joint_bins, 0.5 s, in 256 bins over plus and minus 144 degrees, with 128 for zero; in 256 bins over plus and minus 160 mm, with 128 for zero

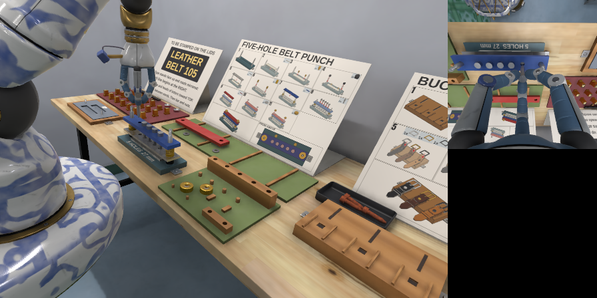R joints 18 38 72 109 -40 64 10, 400 242 146, -1 0 -100, 50 87 -1, 10, tips 0 -13 146, 13 6 146, -11 6 146. Torso joints 496. Base. Camera 29 -448 386, 66 61 -44, 72 -69 10

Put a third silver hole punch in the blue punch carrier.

127 129 126 129 126 126 129 0 128 128 128 128 128 128 128 128 128 128 128 128 128
